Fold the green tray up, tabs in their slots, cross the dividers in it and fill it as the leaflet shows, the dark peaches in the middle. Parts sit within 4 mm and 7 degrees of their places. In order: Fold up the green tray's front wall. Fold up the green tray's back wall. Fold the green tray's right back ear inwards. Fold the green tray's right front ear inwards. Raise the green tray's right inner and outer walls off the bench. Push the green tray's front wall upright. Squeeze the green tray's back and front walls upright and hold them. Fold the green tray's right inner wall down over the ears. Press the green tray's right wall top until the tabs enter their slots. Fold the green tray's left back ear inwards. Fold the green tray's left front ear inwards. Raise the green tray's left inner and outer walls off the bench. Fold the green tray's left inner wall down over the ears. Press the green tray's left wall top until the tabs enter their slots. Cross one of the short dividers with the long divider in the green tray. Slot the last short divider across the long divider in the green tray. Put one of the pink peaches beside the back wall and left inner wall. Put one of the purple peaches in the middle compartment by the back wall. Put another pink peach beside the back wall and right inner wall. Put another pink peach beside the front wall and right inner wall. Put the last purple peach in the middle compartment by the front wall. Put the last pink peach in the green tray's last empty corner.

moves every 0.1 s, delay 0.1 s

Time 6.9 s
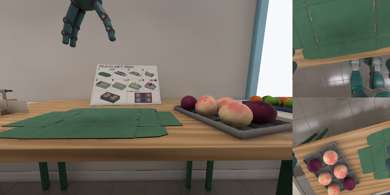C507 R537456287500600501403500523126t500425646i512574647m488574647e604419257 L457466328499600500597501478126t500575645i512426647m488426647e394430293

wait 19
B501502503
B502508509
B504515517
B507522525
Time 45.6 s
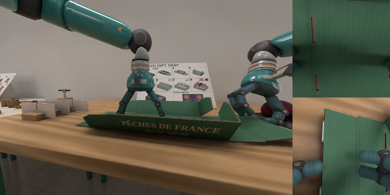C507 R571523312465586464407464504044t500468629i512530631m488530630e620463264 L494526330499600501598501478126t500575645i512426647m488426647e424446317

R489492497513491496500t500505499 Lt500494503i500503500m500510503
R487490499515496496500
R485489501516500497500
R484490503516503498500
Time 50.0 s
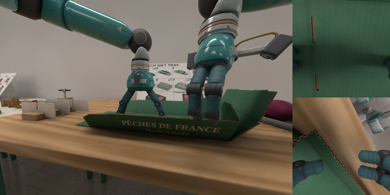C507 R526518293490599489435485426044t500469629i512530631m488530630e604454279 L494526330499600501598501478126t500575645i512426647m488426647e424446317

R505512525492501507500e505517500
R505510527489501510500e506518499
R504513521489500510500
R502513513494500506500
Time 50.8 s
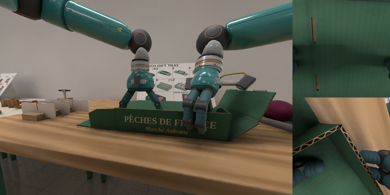C507 R528527304478595476437467429044t500470629i512530631m488533631e606464280 L494527330499600501598501478126t500576645i512426647m488426647e424446317

R500506502498500501500t500498501m500495499
hold
Rm500494499 L498516500i500503501
Rt500497502 L498510500
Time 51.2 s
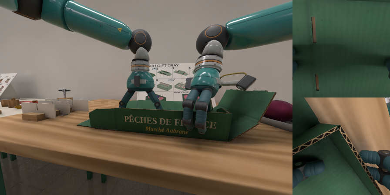C507 R528527304478594476437467429044t500470629i512530631m488532631e606464280 L494526330499600501598501478126t500576645i512426646m488426647e424446317

Rm500494499 L498503500
L499496501
Rm500494499 L500487501i500501501
R500506501t500496502m500494499 L501471501t500498501i500498500m500501500
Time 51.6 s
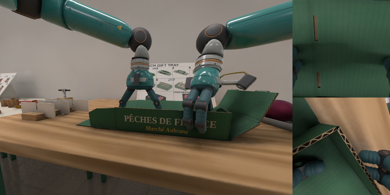C507 R528527304478595476437467429043t500470629i512530631m488531631e606464280 L494525329498600500598502478123t500571647i512428647m488434650e424445317

L501458501t500503499m500493498
Rm500494498 L502461502500496500500t500505498m500491497e500480492
L504471502499490501500m500492497
L507484503499481501500
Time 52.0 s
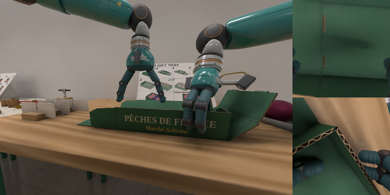C507 R528527304478595476437467429044t500469630i512530631m488530631e606464280 L494509330499600500599501483126t500573646i512426647m488429648e423439314

L509493504499472501500
L510498504499468501500
L511501504498468502500
L511502505498468502500
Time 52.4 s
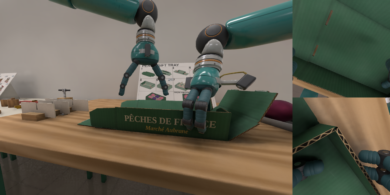C507 R528527304478595476437468429044t500469630i512530631m488530631e605464280 L498505331497600498597503525126t500575646i512426647m488426647e427435314

L511502505499468501500e514495500
L510502504499468501500e513494499
L510502504499467501500e512495499
L511503504499467502500
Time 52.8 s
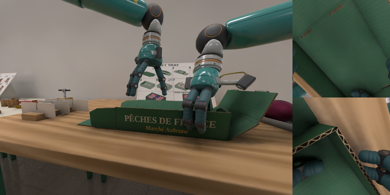C507 R527527304478595476437468429044t500469630i512530631m488530631e605464280 L503506332497600495573506568126t500575646i512426647m488426647e434434314

L511502504499468502500
Rt500497501 L510502504499468501500
L509502504499470501500
L506501503499481501500
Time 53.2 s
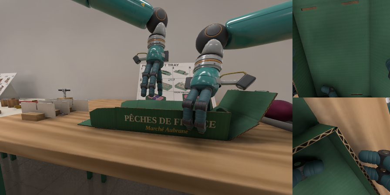C507 R527527304478595476437468429044t500469630i512530631m488530631e605464280 L507506333498600492532508594126t500575646i512426647m488426647e439433314

L502501502
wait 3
Rm500496499
L501502502
hold
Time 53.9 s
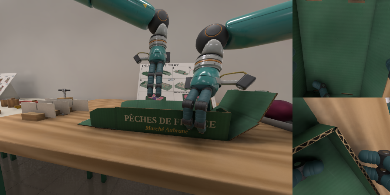C507 R527527304478595476437468429044t500469629i512530631m488530630e605464280 L508506334498600491522509597126t500575646i512426647m488426647e441433314

Rt500497502
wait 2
Lt500502499i500498499m500498499
Rt500498502 Lt500509495i500491496m500491496
Lt500518488i500481489m500481489
Lt500523482i500475484m500476484
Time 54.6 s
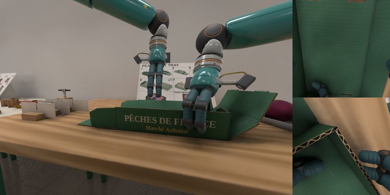C507 R527527304478595476437468429044t500469630i512530631m488530631e605464280 L509507334498600491522509597126t500577645i512424646m488424646e441433314

Lt500520484i500479485m500479485
Lt500512489
hold
hold
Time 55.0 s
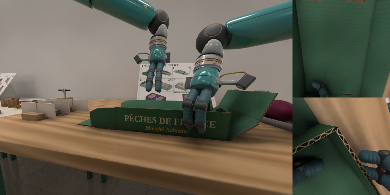C507 R528526304478595476437468429044t500469630i512530631m488530631e605464280 L509507334498600491522509597126t500601627i512400631m488400630e441433314

Rm500496498
L500504501
L499511502499500500500
L499517502
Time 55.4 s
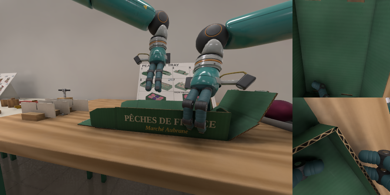C507 R528527304478595476437468429044t500469630i512530631m488530630e605464280 L508508334498600491522509597126t500601626i512398629m488399629e441433314

L500518503498500500500
L500517503
L499517503499500500500
L498513499
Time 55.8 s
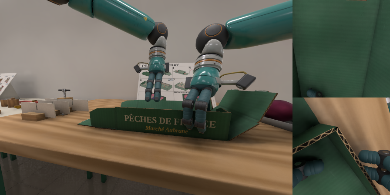C507 R528527304478595476437468429044t500469630i512530631m488530630e605464280 L508515335498599489522511597126t500601626i512398629m488399629e441437316

L498505492e499495498
L498499488e496491496
Rm500496499 L498497487
L497498487500500500500
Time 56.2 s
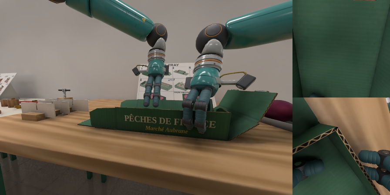C507 R528527304478595476437468429044t500469630i512530631m488530630e605464280 L507517331498599489522511597126t500602625i512398629m488399629e441436316

L497499487
L498502490503500500500
L499508496508500499500
R500503500 L500511500509500498500
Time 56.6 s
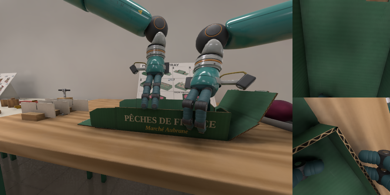C507 R528527304478595476437468429044t500469630i512530631m488530631e605464280 L506517326498600494522506597126t500602625i512398629m488399629e438434314

R500496499498501501500 L500511501
R500480499 L500508501
R500459500t500500499i500498499m500498499e501480497 L500505500t500501500
R502450502499502502500t500506497i500495498m500496498e502476494
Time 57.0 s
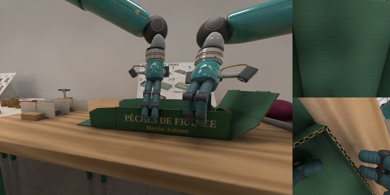C507 R527520303478594475437467430045t500467632i512530631m488529631e606462279 L506520326500600500522500598126t500602625i512398629m488398629e437433314

R505454504499506502500t500512495i500490497m500491497e504479492
R510464507498514503500t500517492i500486495m500488496e511485487
R514475510498525505500t500502501i500499502m500499502e519490480 Lt500499501m500499499
R517481513498531506500t500499502i500500502m500500502 Lt500498501i500499499
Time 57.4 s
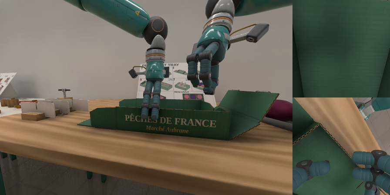C507 R530502306470593478428463442022t500480626i512519627m488520627e608454275 L506520326500600500522500598126t500604625i512398629m488398629e438433314

R519485514497533507500t500502501i500497501m500497501
R520487514498533507500t500498501i500500501m500500501
R520487513498533506500i500502501m500502501
R522488512498532506500e519494470 Lt500499501
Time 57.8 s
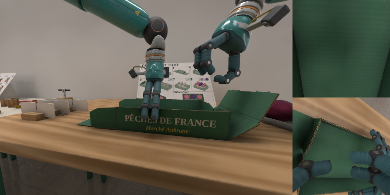C507 R539495312454588495413453484024t500479628i512519630m488520630e618452264 L506520326500600500522500598126t500602625i512398629m488398629e438433314

R526491509498529506500e518494468 Lm500498499
R533495504499521506500e518498466
R542500497500509505500
R549504492501502504500
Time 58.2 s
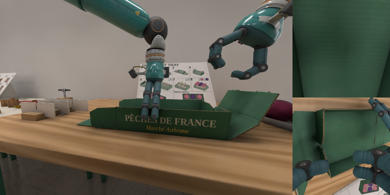C507 R552492315447584512418445518030t500476629i512523631m488523630e626450250 L506520326500600500522500598126t500602625i512398629m488395627e438433314

R551507490501500503500 Lm500502501
R544515490501499504500
R533528493501499505500 Lm500503501
R518540496500500505500 Lm500502501
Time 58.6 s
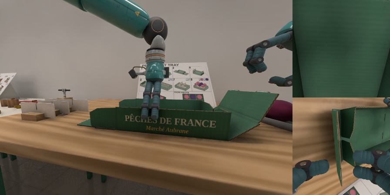C507 R572497311441580513422440517030t500476629i512523631m488523630e632453234 L506520326500600500522500598126t500602625i512398629m488397628e438433314

R503547500500500504500
R496539501501500503500 Li500498499m500498498
R497519501
Lm500497497
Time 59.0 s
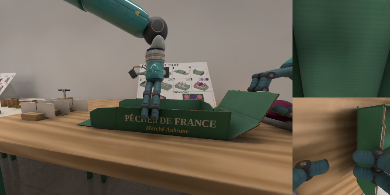C507 R574514311437576514426435516030t500476629i512523631m488523630e634458232 L506520326500600500522500598126t500602625i512396627m488400630e438433314

Li500502501
Lm500496497
hold
Li500501501m500496497
R500499499 Lm500497498
Lm500499499
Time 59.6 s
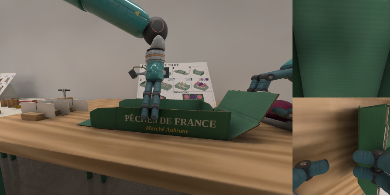C507 R574514311437576514425435516030t500476629i512523631m488523630e634458232 L506521326500600500522500598126t500602625i512397628m488396627e438433314

R500499500 Lm500501501
Lt500498501i500502501m500503502
hold
R498501501 Lm500502502
R487502504e498499508 Lt500499501
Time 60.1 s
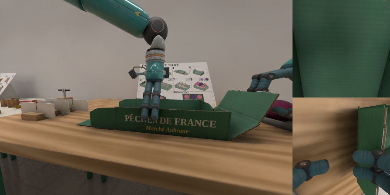C507 R574514311437576514425435516030t500476629i512523631m488523630e634458232 L506521326500600500522500598126t500601626i512399629m488398629e438433314

R475503506e496499515 L500502501
R465499507 Lt500500501
R460495507 Lm500502501
R457494507 Li500498498
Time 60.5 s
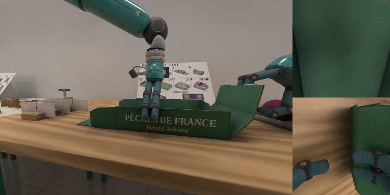C507 R564514313437576514425435516030t500476629i512523631m488523630e633458237 L506520326500600500522500598126t500602625i512400630m488397628e438433314

R457497507500500499500
R463502505499500498500 Li500497497
R472506503499500496500e489498523
R484508501498500490500e488492521 Li500496497m500499499
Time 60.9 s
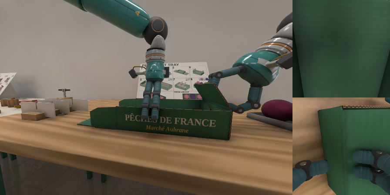C507 R546513316438577513424437516029t500476629i512522630m488522630e629459249 L506520326500600500522500598126t500603625i512400630m488399630e438433314

R492511500496500485500i500503502e485489523 Lt500498502
R496513500496500482500i500504502m500503502 Li500496497m500498499
R499513500496500481500t500501500i500502502m500502502 Lm500498498
R501513500495500481500t500504499i500499500m500499500 Li500501501
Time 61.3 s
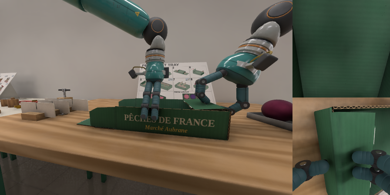C507 R542516316457590510412456519030t500476629i512523630m488523630e621454261 L506520326500600500522500598126t500603625i512396627m488397628e438433314

R501514500495500481500t500505499i500497500m500497500
R502516500496500481500 Lt500498502
R503515500496500482500i500497500 Li500502501m500498498
R503515500496500483500 Lt500497501i500502501
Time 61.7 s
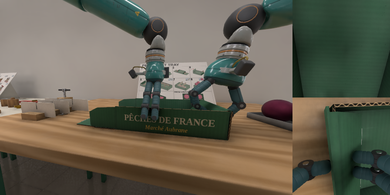C507 R542521316480598505404479521025t500480628i512522630m488522630e614452269 L506520326500600500522500598126t500602625i512396627m488399629e438433314

R503514500497500486500 Lm500497498
R504509499498500494500t500501500m500498500
R505503499500500501500t500502499i500497499m500497499e504498496 Lt500499501m500497498
R506500499501500505500t500502499 Li500499499m500500499
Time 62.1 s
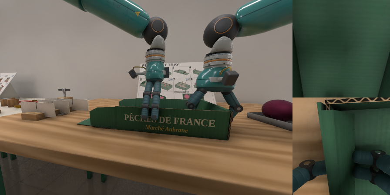C507 R543526316498600501402498521024t500481628i512521630m488521630e607451276 L506520326500600500522500598126t500600626i512399629m488396627e438433314

R506499499501500505500t500503499i500496499m500496499 Lt500500501i500498499m500502501
R504499499501500504500i500495499m500495499
Rt500503499i500495498 Li500499499
Rt500503499i500494498m500495498 Lt500499501
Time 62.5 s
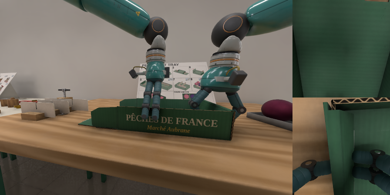C507 R544526316491600502403491521021t500483628i512520630m488521630e610451272 L506520326500600500522500598126t500602626i512396628m488399629e438433314

R500500500t500504499i500494498m500494498 L500500500m500498499
Rt500505498
Ri500493498m500493498 Lm500498499
Rt500506497i500492497m500493497
Rt500507497m500492497 Lm500501500
R501500500500500501500t500508496i500491496m500492496 Lm500502501
R502500500501500506500 L499500501
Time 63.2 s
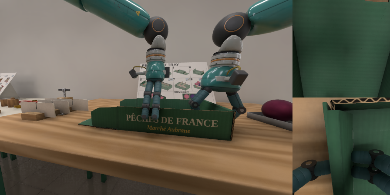C507 R544526315491600502403490521020t500483628i512519631m488519631e610451272 L506520326500600500522500598126t500602625i512398629m488396627e438433314

R502499501502500510500t500509496m500491496
R501499500502500508500 Lt500499501
R500499500501500505500t500509495i500489495m500490495
hold
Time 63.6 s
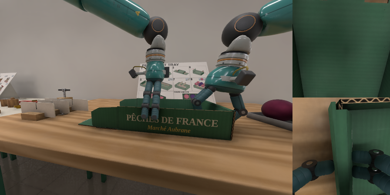C507 R544526316481598504404480520019t500484628i512519631m488520631e615453268 L506520326500600500522500598126t500602626i512398629m488398629e438433314

Rt500510495i500488494m500488494 Li500498499
R500500500500500501500 Lm500499499
Rt500511495i500488494
hold
